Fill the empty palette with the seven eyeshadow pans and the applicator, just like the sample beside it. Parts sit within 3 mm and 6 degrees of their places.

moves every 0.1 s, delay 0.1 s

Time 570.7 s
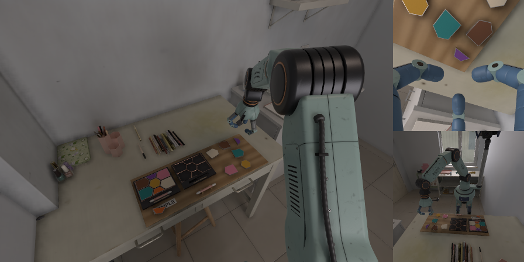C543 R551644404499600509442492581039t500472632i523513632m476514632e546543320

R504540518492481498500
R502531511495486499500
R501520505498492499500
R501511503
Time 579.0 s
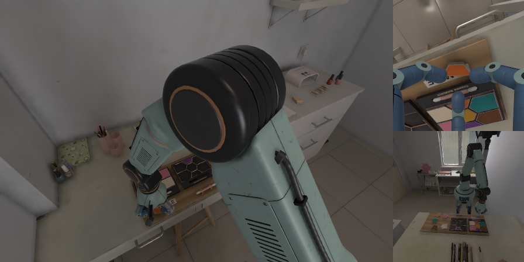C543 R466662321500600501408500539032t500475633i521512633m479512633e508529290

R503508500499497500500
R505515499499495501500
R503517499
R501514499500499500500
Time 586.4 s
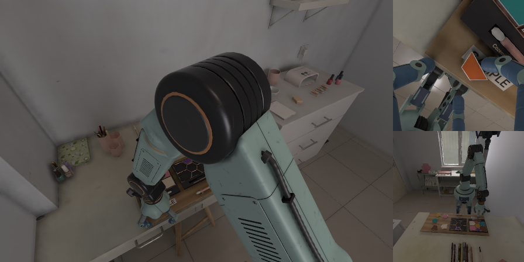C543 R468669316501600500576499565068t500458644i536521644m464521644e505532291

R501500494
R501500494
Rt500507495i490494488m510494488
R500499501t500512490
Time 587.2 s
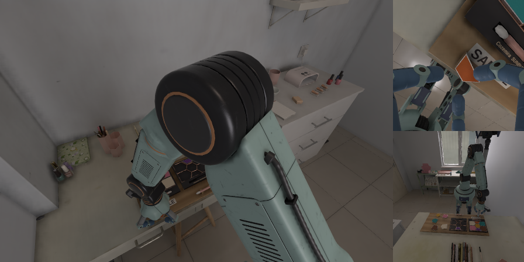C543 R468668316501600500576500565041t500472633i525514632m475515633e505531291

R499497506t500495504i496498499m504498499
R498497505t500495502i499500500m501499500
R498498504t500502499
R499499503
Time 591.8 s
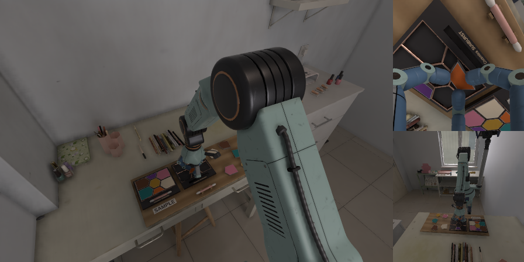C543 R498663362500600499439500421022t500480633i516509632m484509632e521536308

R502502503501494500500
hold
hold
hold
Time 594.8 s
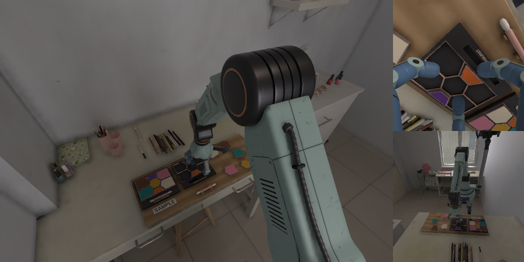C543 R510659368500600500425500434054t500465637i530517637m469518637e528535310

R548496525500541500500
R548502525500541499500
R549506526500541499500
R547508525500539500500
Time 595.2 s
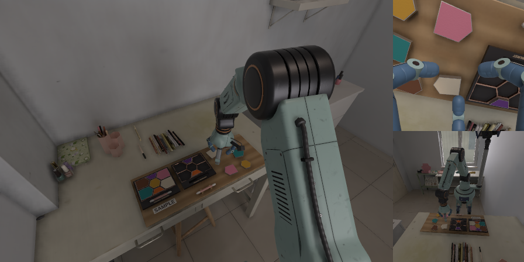C543 R530658379500600499400500490055t500464637i531518637m469518637e537539316

R542508522501536500500
R536507519501531499500
R524506513500521499500
R513505507500511500500
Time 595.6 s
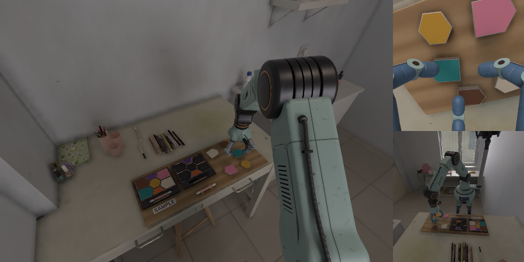C543 R548661388500600499408500540055t500464637i531518637m469518637e544544322

R505503503501505500500
hold
R500500500
hold
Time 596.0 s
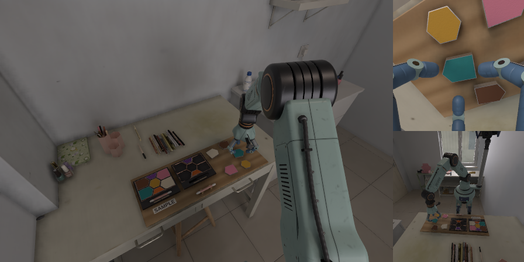C543 R550662390500600500411500546055t500464637i531518637m469518637e544545322

R500501500
R499508500500499500500
R498515500
R499516500500499500500
R500514500
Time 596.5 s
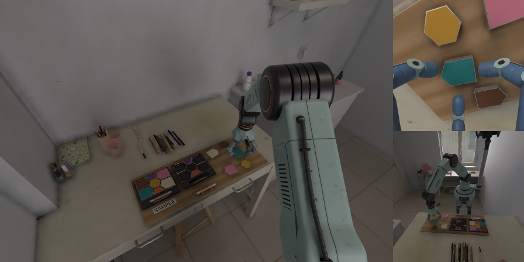C543 R549666390500600500411500545055t500464637i531518637m469518637e544548324

R500510499
R499507500t500503498i496497495m504498495
R500505500t500506496i496497496
R500503500t500505496
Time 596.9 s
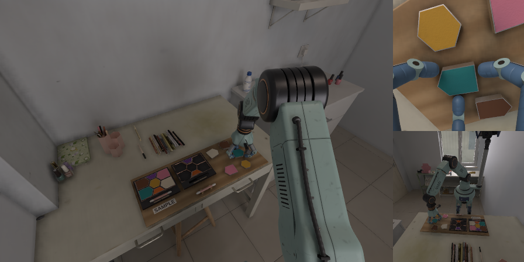C543 R549670390500600500410500545050t500466636i528516635m472517635e544550326

R500502500t500502498i497498499m503498499
Rt500498501i501501500m504497500
Rt500497503i498499499m502499499
Rt500501502i495497498m504498498
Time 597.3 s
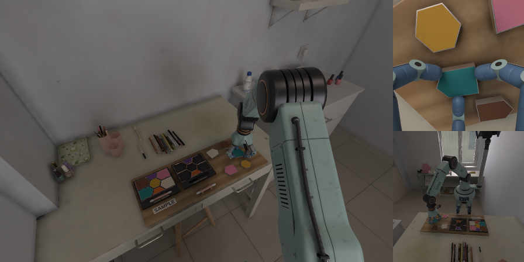C543 R549671390500600500410500545046t500468634i527516633m474515633e544550326

R500500500i494497497
R500495500t500504497i493496497m505497498
R500490500i494496498
R496486497t500504497
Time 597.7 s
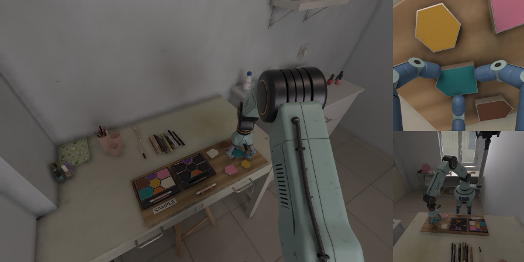C543 R549670390500600500410500545044t500467635i525515632m476514632e544549325

R489483494500499500500i496496498
R475481488500497500500m503497499
R462482482499495500500
R452485476499494500500
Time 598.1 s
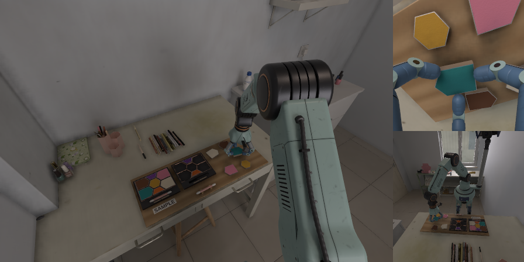C543 R541662386500600500409500542044t500467634i525515633m476514632e539542319

R446490472500494500500
R443497471500493500500
R442503470500493500500
R442506470499493500500
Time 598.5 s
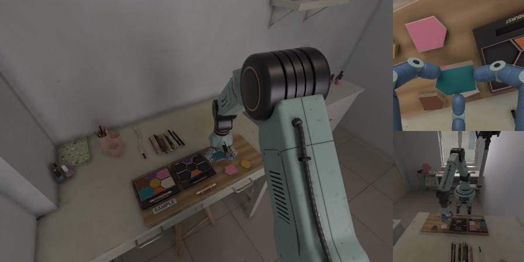C543 R518659374501600500405501533044t500467634i525515633m476514632e528536312

R444507471499493501500
R448508474500494501500
R457508478500495501500
R471507485
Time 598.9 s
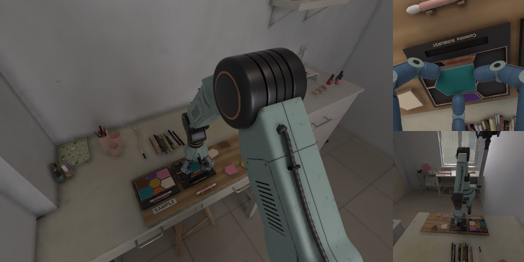C543 R495663361501600500403501523044t500467634i525515633m476514632e518536308

R485505492499498501500
R494503497
R498501500500500500500t500504499i497495498m503497498
hold
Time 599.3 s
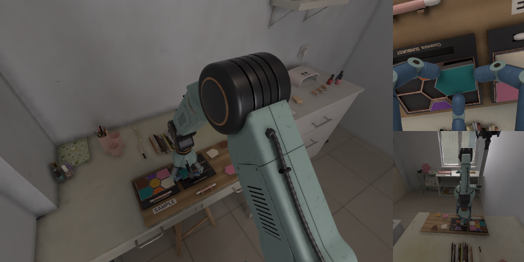C543 R489664358500600499402500521044t500467634i525515633m476514632e516537308

hold
R498504501500499501500
R497508502
R498509502500499500500
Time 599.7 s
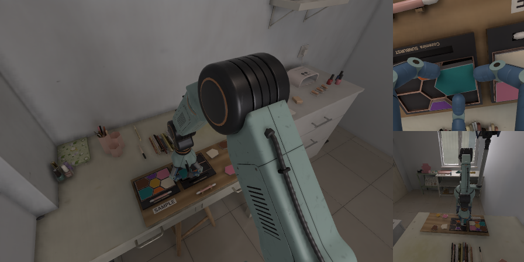C543 R488666359500600500402500521044t500466635i525514633m476514632e516538309

R499507501
R499506500
R500505499
R500504499
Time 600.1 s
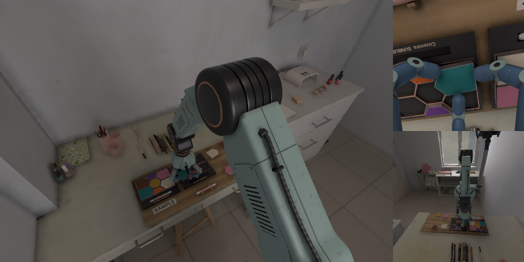C543 R487669359500600500402500520044t500466634i525514633m476514632e515540310

R500503500t500503499i498497498m502497499
Rt500501500i499499499m501499499
R500502500t500499502i501500500m499500500
Rt500497503i503502500m497502500
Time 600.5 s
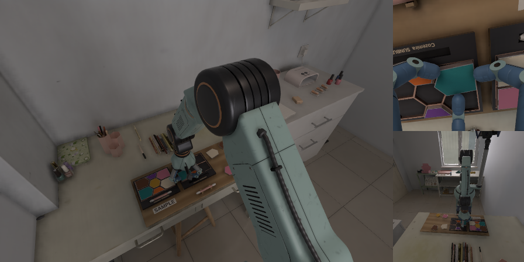C543 R487669359500600500402500520044t500466634i525515633m476514632e515540310

hold
Rt500497503i502501500
hold
Rt500494505i502501502m498501502
R501502499t500492505
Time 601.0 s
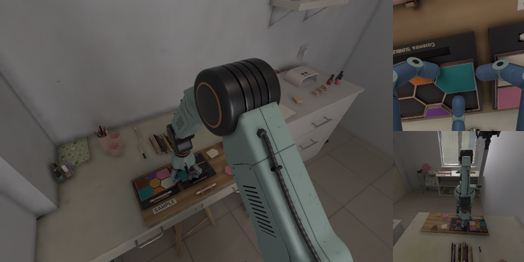C543 R487669359501600500402501520049t500466635i528516633m473516632e515540310

R502502499t500493504i502501502
R502501499t500494502
R502501499t500495500
hold
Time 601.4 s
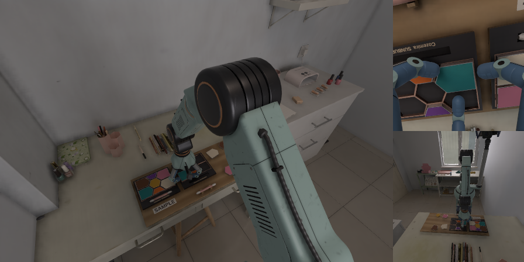C543 R488668359500600500402500520053t500464636i530517635m471516634e515540309

hold
R501501500t500497500
hold
hold
R500496500
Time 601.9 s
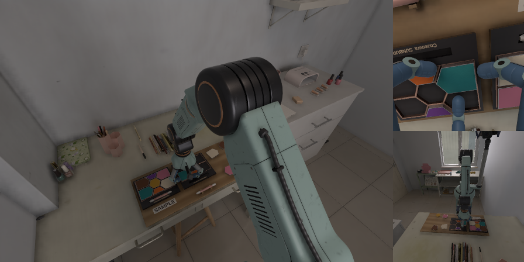C543 R488668359500600500402500520055t500461635i530517635m471516634e515540309

R501490500t500499501
R505485500t500503501i502501502m498501503
R512482501500499500500t500503502
R525482504500497500500t500503501
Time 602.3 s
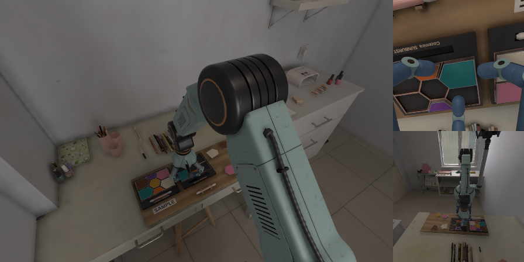C543 R490664359500600500402500520056t500462636i531518636m470517636e518536307

R538483506500495500500i500500501
R550489507500494500500t500501500
R557497508500494500500
R561503508500493499500
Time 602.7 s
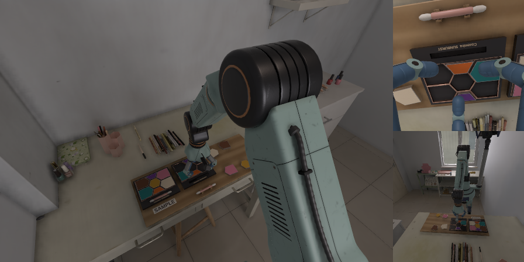C543 R507658362499600500401499512056t500464637i531518637m469518637e528531306

R559507508500493499500
R554508507500494499500
R544508506500495499500
R529506504
